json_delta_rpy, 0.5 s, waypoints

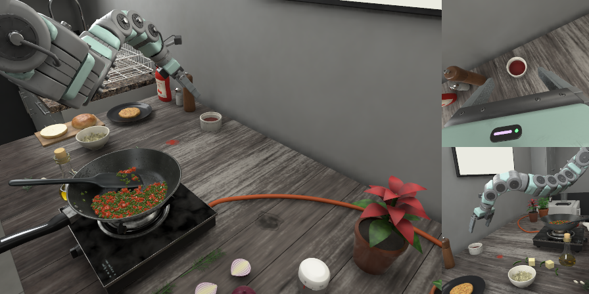R 699 348 185, 55 -13 -83, -23 -97 0, 110. Base. Camera 105 -520 608, 54 64 -55, 75 -66 -2

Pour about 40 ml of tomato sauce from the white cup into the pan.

{"arm": {"position": {"x": 0.1, "y": -0.6, "z": -50.7}}}
